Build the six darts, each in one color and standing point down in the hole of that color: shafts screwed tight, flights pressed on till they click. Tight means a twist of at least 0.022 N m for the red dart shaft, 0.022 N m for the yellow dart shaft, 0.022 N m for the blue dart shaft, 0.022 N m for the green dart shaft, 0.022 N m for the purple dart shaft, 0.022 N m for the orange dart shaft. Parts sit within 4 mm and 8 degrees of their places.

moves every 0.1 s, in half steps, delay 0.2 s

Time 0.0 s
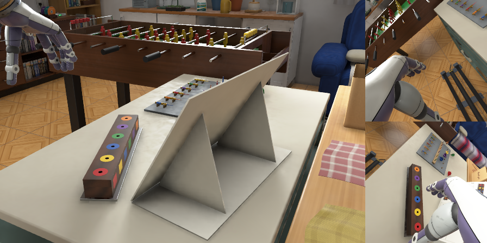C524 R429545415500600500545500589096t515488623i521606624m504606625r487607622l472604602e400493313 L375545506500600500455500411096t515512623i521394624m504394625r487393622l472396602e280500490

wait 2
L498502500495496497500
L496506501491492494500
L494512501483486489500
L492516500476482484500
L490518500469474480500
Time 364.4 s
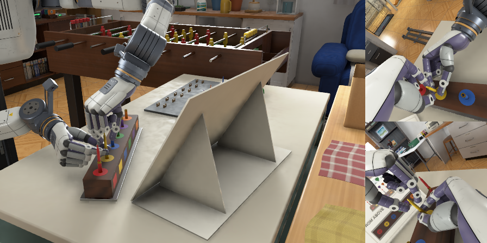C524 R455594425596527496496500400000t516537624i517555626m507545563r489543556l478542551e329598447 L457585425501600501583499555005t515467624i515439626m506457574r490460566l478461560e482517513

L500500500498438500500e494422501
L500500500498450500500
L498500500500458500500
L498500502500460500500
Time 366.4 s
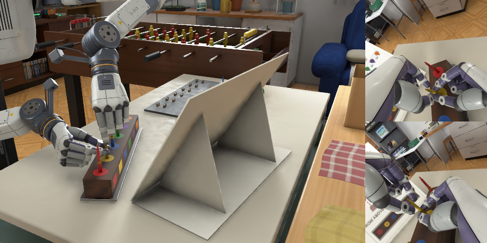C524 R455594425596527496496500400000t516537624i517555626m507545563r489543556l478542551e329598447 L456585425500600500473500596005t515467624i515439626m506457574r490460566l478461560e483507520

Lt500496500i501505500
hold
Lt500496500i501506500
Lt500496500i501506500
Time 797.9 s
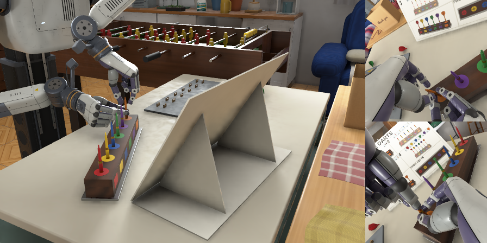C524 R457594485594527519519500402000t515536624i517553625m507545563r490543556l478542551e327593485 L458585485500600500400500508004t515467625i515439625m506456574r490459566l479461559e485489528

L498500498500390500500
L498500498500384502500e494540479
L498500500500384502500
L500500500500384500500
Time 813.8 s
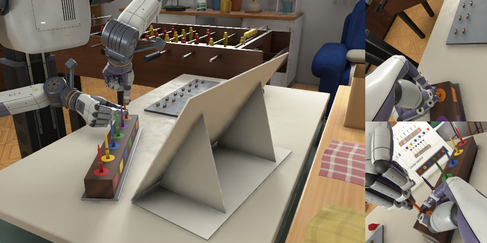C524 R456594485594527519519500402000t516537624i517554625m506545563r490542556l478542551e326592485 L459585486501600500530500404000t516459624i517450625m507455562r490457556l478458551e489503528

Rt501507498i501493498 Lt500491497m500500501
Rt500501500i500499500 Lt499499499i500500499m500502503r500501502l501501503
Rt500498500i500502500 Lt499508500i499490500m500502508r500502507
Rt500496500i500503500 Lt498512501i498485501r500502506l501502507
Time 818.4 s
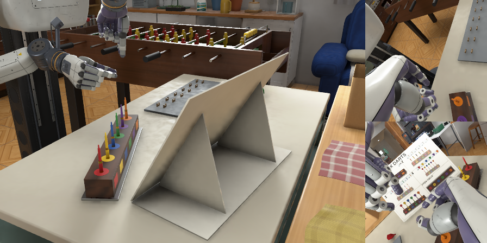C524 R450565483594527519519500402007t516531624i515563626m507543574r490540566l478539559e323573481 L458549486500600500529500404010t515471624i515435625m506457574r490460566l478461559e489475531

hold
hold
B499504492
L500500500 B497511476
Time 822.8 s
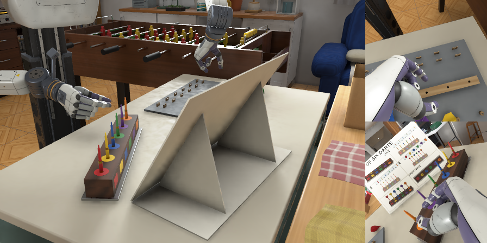C524 R445586482594528519520500402007t515531624i515563626m507543574r490540566l478539559e313570499 L530584573541587528590467470028t515483624i515424625m506457574r490459566l478461559e518496616

L573530575508470488500
L573530575510470490500
L570530571510472490500
L563528567508474490500
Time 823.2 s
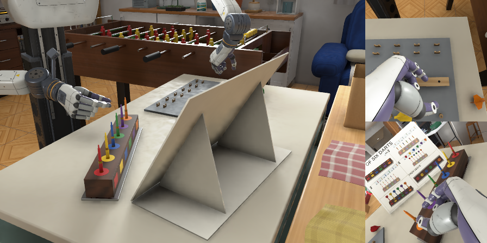C524 R445586482594528519520500402007t515531624i515563626m507543574r490540566l478539559e313570499 L544591589540582542592462488028t515483624i515424625m506457574r490460566l478461559e516498621

L555524556507478493500
L540516543505482493500
L525510523503490495500
L512504510502496498500
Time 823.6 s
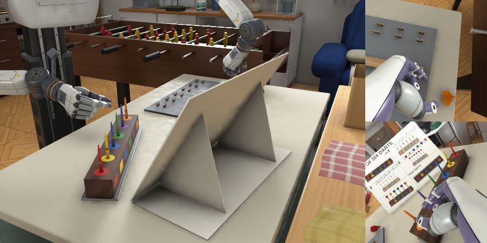C524 R445586482594528519520500402007t515531624i515563626m507543574r490540566l478539559e313570499 L557596603535577554590457502028t515483624i515424625m506457574r490460566l478461559e517501618

hold
hold
hold
L503506505
L506514511
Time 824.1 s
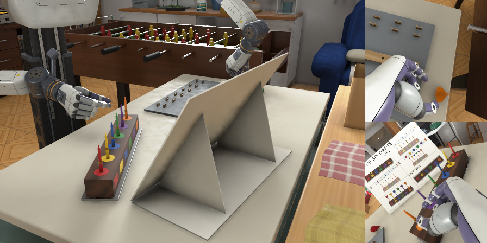C524 R445586482594528519520501402007t515531624i515563626m507543574r490540566l478539559e313570499 L559597605535575556590456504028t515483624i515424625m506457574r490460566l478461559e518502617

L510524516
L512528520
L513528522
L512526520
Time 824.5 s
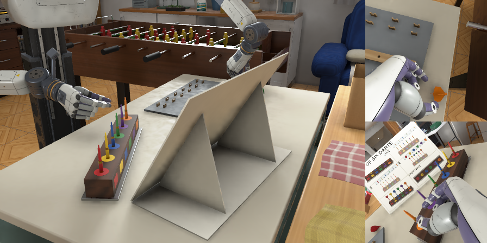C524 R445586482594528519520500402007t515531624i515563626m507543574r490540566l478539559e313570499 L560600607535575556589456504028t515483624i515424625m506457574r490459566l478461559e518503616

L511522516
L509518512
L506512507498500500500
hold
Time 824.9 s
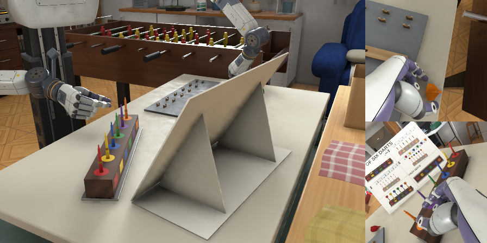C524 R445586482594528519520500402007t515531624i515563626m507543574r490540566l478539559e313570499 L563605612535575556589456504028t515483624i515424625m506457574r490460566l478461559e519506613

L503506504
Li499497500
hold
L502504502
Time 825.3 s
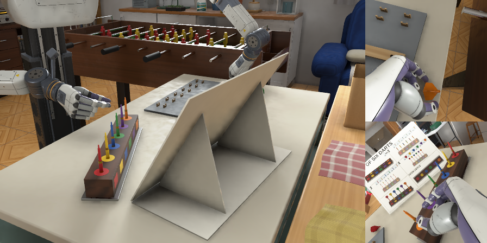C524 R445586482594528519520500402007t515531624i515563626m507543574r490540566l478539559e313570499 L563606612534576555590456505026t515483624i516426625m506457574r490460566l478461559e519507613

Lt500494500i499502501
Li499503501
hold
Lt500495500i500505500
Lt500496500i500506500
Lt500496500
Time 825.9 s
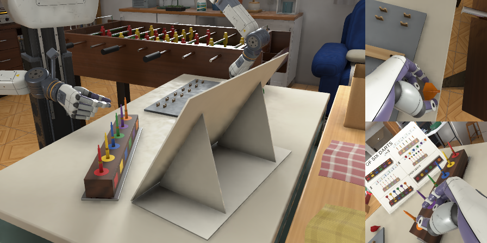C524 R445586482594528519520501402007t515531624i515563626m507543574r490540566l478539559e313570499 L563606613534576555590456505020t515478625i515430626m506457574r490460566l478461559e519507613

Lt500495500i500505500
Lt500495500i500506500
Lt500495500i500506500
Lt500495500i500506500
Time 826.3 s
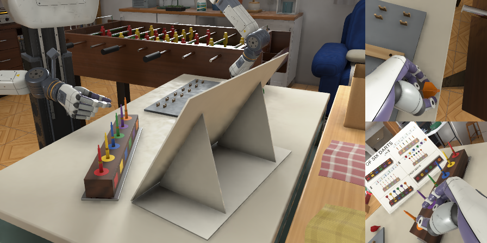C524 R445586482594528519520500402007t515531624i515563626m507543574r490540566l478539559e313570499 L563607613534576555590456505012t515473625i516435626m506457574r490460566l478461559e519507613

Lt500495500i501506500
Lt500495500i501506500
Lt500495500i501506500
Lt500495500i501506500
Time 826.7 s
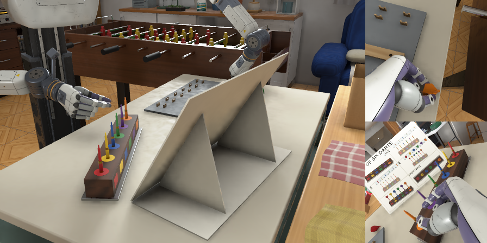C524 R445586482594528519520500402007t515531624i515563626m507543574r490540566l478539559e313570499 L563607613535576555590456505003t515467625i516442626m506457574r490460566l478461559e519507613

Lt500496498
Lt501490496i501509496m500500498r500500498l501500499
Lt502486494i502513494m501500497r500500497l501500497
Lt501490497i501509497
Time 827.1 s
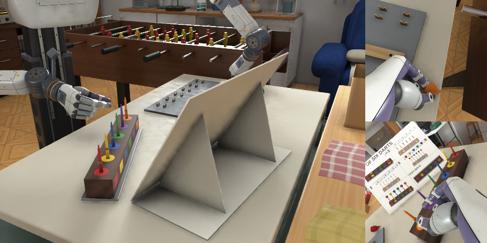C524 R445586482594528519520500402007t515531624i515563626m507543574r490540566l478539559e313570499 L563607613535576555590456505000t515465625i517446626m506457574r490460566l478461559e519507613

Lt501495499i501505499m500500497r500500497
L500496500m500500497r500500497l500500498
L500492500i501505498m500500497l500500498
L500480500m500500497r500499497
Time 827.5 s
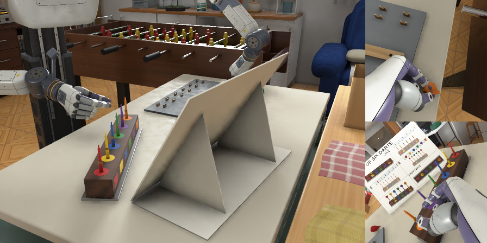C524 R445586482594528519520500402007t515531624i515563626m507543574r490540566l478539559e313570499 L563607613535576555590456505000t515464624i517447626m507457571r490460563l479461556e519507613

L500470500t501494498l500499498
L500468500
L500474500
L500484500
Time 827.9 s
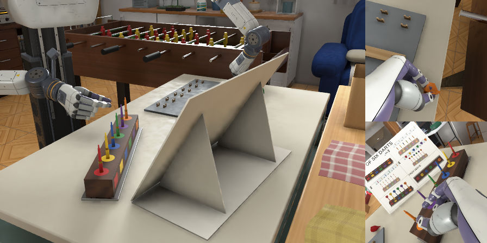C524 R445586482594528519520500402007t515531624i515563626m507543574r490540566l478539559e313570499 L563603613535576555590456505000t515464624i517447626m506457567r490459559l479460554e518505615

hold
hold
hold
L492498491498502500500t502491497i501509497m500499499
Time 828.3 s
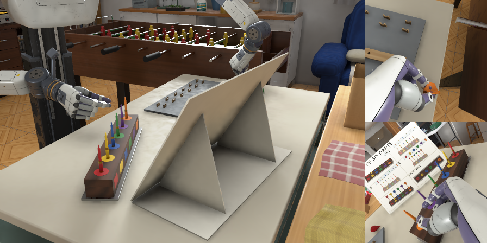C524 R445586482594528519520500402007t515531624i515563626m507543574r490540566l478539559e313570499 L563599613535576555590456505000t515464624i517446626m506457567r490459559l479459553e517503617

L481496479496504503500t502488497i502511496m500499498r499499498l500499499
L465490460493508506500t502488496l500499498
L451486443489514506500m500499498
L438482429488516509500i501512495m500499498r500499498
L430482420486518509500
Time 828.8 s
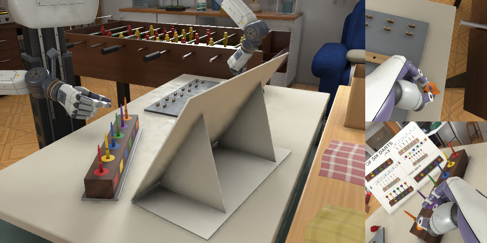C524 R445586482594528519520500402007t515531624i515563626m507543574r490540566l478539559e313570499 L560598608535578552591458503000t516463624i518447626m506456565r490458557l478459552e517502619

L427480415484520511500t502486495i501514494
L428482417484518511500t503483494i502516493
L427482415484518513500t503481493i503519492
L430482417486518513500t503478491i503521490e510494480
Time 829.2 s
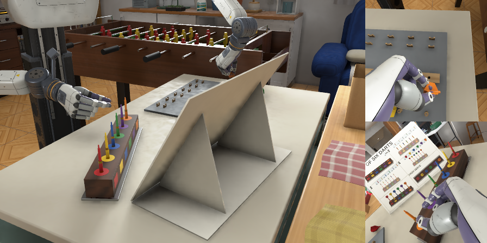C524 R445586482594528519520500402007t515531624i515563626m507543574r490540566l478539559e313570499 L546595592536585539593463495000t515463624i517447625m506455563r490457556l478458551e515500623

L432480416486520513500t504476489i504523488e511492475
L429480415486520513500t504475489i505524488e512496471
L430482417486518513500e514498467
L430482417487518515500
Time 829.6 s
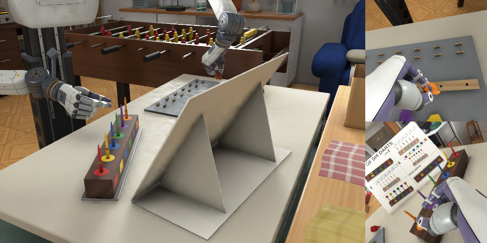C524 R445586482594528519520500402007t515531624i515563626m507543574r490540566l478539559e313570499 L531591574533591525594470485000t515463624i517448625m506455563r490457556l478458551e517499619

L430482417487518515500
L429482415487520515500t504479491i504521490
L432482416487520515500t504481493i504518492m500500499
L429482415487518517500t504484494i503516493l500500499
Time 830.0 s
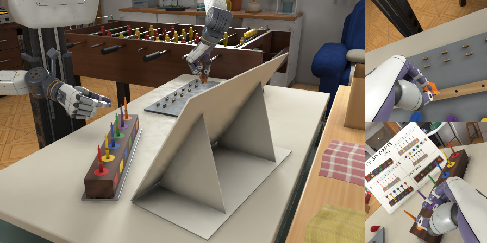C524 R445586482594528519520500402007t515531624i515563626m507543574r490540566l478539559e313570499 L516587556526596512594477475000t515462624i517448625m506455563r490457556l478458551e520499611

L430482417489518517500t503487495i502513494e512498430
L432482418489518517500t503488496i502511495
L431482414489520517500t503489497i502510496
L431484414489520517500
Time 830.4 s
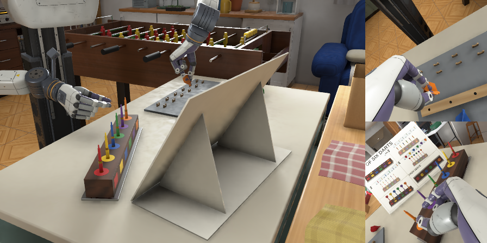C524 R445586482594528519520500402007t515531624i515563626m507543574r490540566l478539559e313570499 L501584538517599501592485464000t515462624i516448625m506455562r490457556l478458551e523500597

L432482416491520516500
L431482414491520516500t503490496
L431482412491518518500
L431482414491518518500e482510412
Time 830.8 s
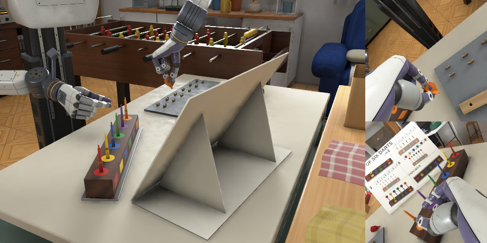C524 R445586482594528519520500402007t515531624i515563626m507543574r490540566l478539559e313570499 L487580520505600493587492452000t516462624i517447625m506455562r490457556l478458550e523502581

L431482414491518518500t503488496i502512495e475512409
L434484416491518518500t502489497i501511496e472510414
L437486421493518516500e466518417
R500500500 L445486432495516513500t503488496i502512495e467514431
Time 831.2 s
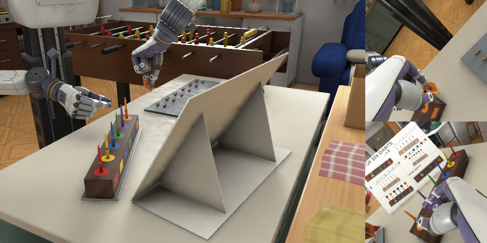C524 R445586482594528519520500402007t515531624i515563626m507543574r490540566l478539559e313570499 L472576501491599487580500441000t516463624i517447625m506455562r490457556l478458550e520504562

L459490451494510511500t503489496i502511496
L475494470495506507500
L489496486
hold
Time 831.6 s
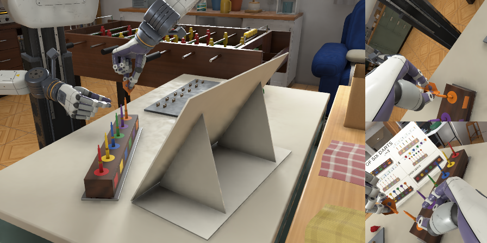C524 R445586482594528519520501402007t515531624i515563626m507543574r490540566l478539559e313570499 L460573487479597485573505432000t516463624i517447625m506455562r490457556l478458550e513507547

hold
hold
L500502500502502500500
L498504500504502497500
L496506499505502497500
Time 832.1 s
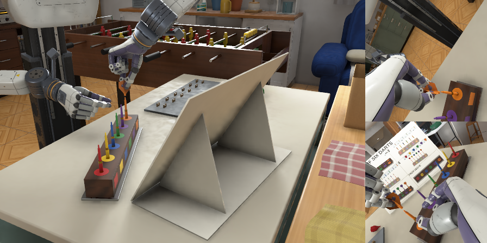C524 R445586482594528519520501402007t515531624i515563626m507543574r490540566l478539559e313570499 L458573485478596484573505431000t516463624i517447625m506455562r490457556l478458550e512508545

L498504498505502497500
hold
L500500500502500500500
hold
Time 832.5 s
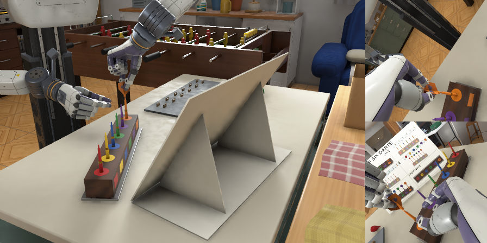C524 R445586482594528519520500402007t515531624i515563626m507543574r490540566l478539559e313570499 L458574485480597488572506430000t516463624i517447625m506455562r490457556l478458550e511508543

hold
L500502502
hold
L500506502
L498508502
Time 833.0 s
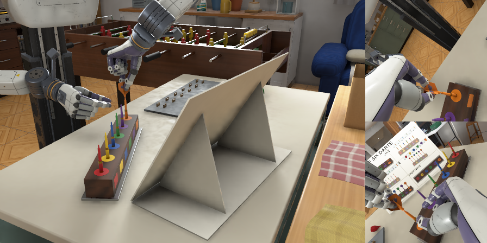C524 R445586482594528519520500402007t515531624i515563626m507543574r490540566l478539559e313570499 L458574485480597489572507430000t516463624i517447625m506455562r490457556l478458550e511508543

L498508500
L500506500t504488496i502512495
Lt504485495i503514494
Lt504482493i503517492
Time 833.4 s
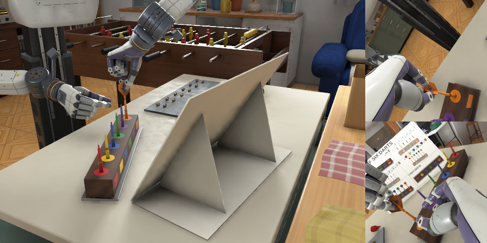C524 R445586482594528519520500402007t515531624i515563626m507543574r490540566l478539559e313570499 L458575486480597489572507430000t515463624i517447625m506455562r490457556l478458550e511508543

Lt504480492i503519491
Lt504478491i502522489
L500504500t505475489i504524488
Li505523488
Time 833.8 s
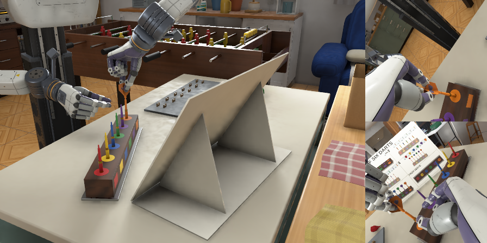C524 R445586482594528519520500402007t515531624i515563626m507543574r490540566l478539559e313570499 L458575486480597489572507430000t516462624i517448625m506455562r490457556l478458550e511508543

hold
Lt505476489
hold
L500506500
L500510500
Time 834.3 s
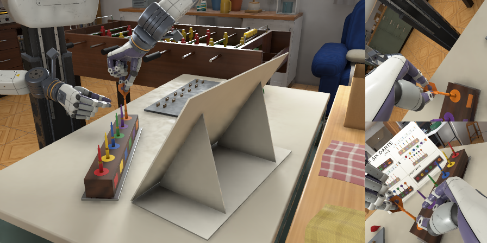C524 R445586482594528519520500402007t515531624i515563626m507543574r490540566l478539559e313570499 L458575485480597489572507430000t515462624i517448625m506455562r490457556l478458550e511508543

L500514500502500500500
L502516500
L502518500
L502520500502500502500
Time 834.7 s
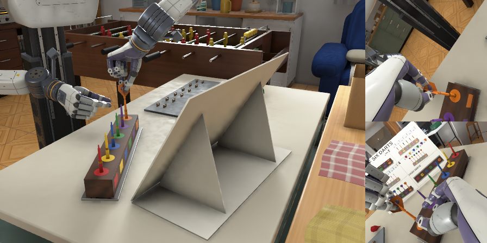C524 R445586482594528519520500402007t515531624i515563626m507543574r490540566l478539559e313570499 L458575485480597489572507430000t515462623i517448625m506455562r490457556l478458550e511509543

L502518500
L502514502502500500500
L502512502
L502508500
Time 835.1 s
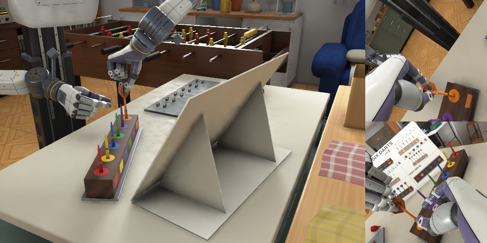C524 R445586482594528519520500402007t515531624i515563626m507543574r490540566l478539559e313570499 L458577485479597490571508430000t515461623i517447625m506455562r490457556l478458550e510510542

L502502500
L500498500
L500498500
Lt505479491i504522489
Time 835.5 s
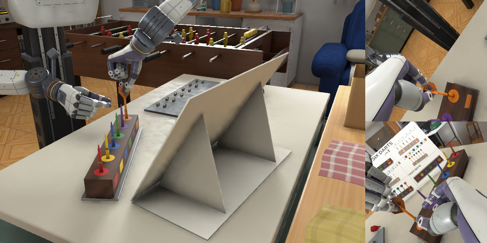C524 R445586482594528519520500402007t515531624i515563626m507543574r490540566l478539559e313570499 L458577485479597490571508430000t515461623i517447625m506455562r490457556l478458550e510509542

L500502500t504486495i502514494
L500504500t504491497i502510496
Lt504490497
Lt504487496i502513495
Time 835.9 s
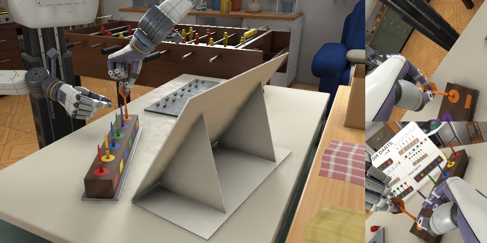C524 R445586482594528519520501402007t515531624i515563626m507543574r490540566l478539559e313570499 L458576485480597490571508431000t516462623i517447625m506455562r490457556l478458550e510509542

Lt504484494i503516493
Lt504481493i503518492
Lt504479491i503521490
Lt503479491i501523488
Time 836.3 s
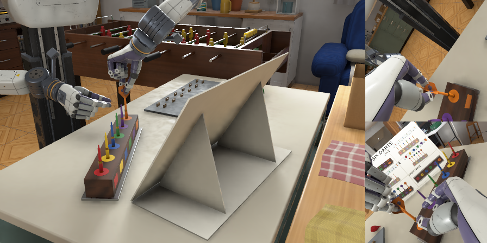C524 R445586482594528519520500402007t515531624i515563626m507543574r490540566l478539559e313570499 L458576485479597490571508431000t516462624i517447625m506455562r490457556l478458550e510509542

Lt505476490i503525487
Lt505480492i503522490
Lt502491497i502509497
Lt500501500i501499500
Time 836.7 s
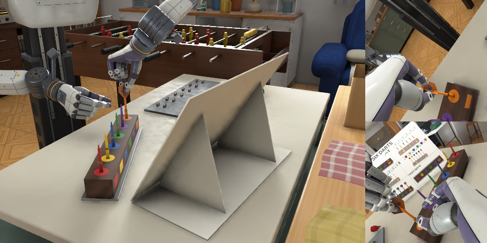C524 R445586482594528519520500402007t515531624i515563626m507543574r490540566l478539559e313570499 L458577485479597490571508430000t515462624i517447625m506455562r490457556l478458550e510509542

Lt500503500i501497500
Lt500505500i500495500
Lt500515500i499483500m500501504r500501504l501502502
Lt500524500i498475499l501502505
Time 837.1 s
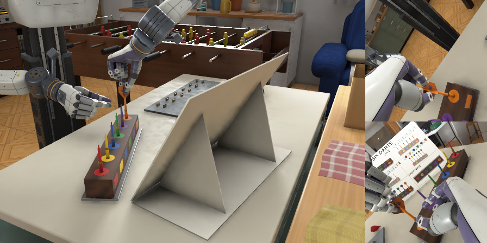C524 R445586482594528519520500402007t515531624i515563626m507543574r490540566l478539559e313570499 L458576485479597490571508431000t515463624i517446625m506455562r490457556l478458550e510509542

Lt500516500i498482499m500501508r500502507l500501504
Lt500507500i499492500m500500506l500501506
Lm500500506r500500504
Lm500500504r500500502l501501504
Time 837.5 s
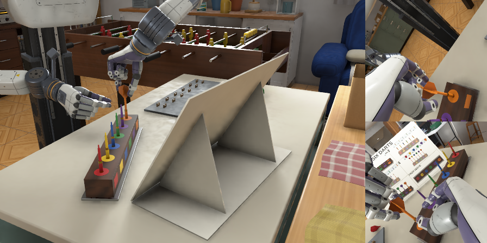C524 R445586482594528519520501402007t515531624i515563626m507543574r490540566l478539559e313570499 L458577485480597490571508431029t515483624i516424625m506456567r490459560l478460554e510510542

Lm500501503r500500502
hold
Lr500500502
hold
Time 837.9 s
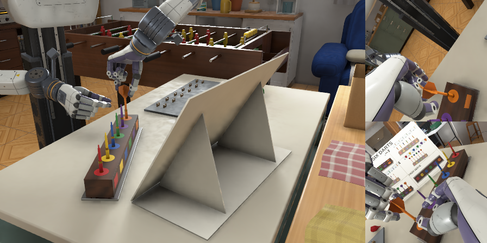C524 R445586482594528519520500402007t515531624i515563626m507543574r490540566l478539559e313570499 L458577485480597490571508431028t515483624i515423625m506457574r490459565l479461559e510510542

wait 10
L502492500
L502480502
L505464503
L505454503
L504456501
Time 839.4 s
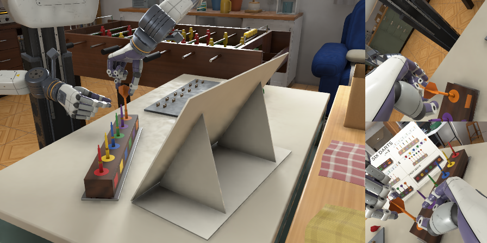C524 R445586482594528519520501402007t515531624i515563626m507543574r490540566l478539559e313570499 L458575485480597490571508431028t515483624i515423625m506457574r490459566l479461559e510509542

L502466502
L502482502
hold
hold
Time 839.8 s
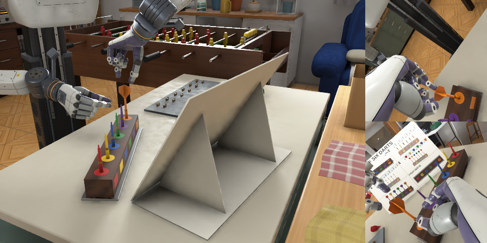C524 R445586482594528519520500402007t515531624i515563626m507543574r490540566l478539559e313570499 L459567486480597490571508430028t515483624i515423625m506457574r490459566l479461559e512504544

R501500494500504500500 L508504509500496500500
R500500488500508498500 L518508519498490498500
R499500478500514498500 L536514537495484495500
R497500468500520500500e511510516 L550520553493478493500
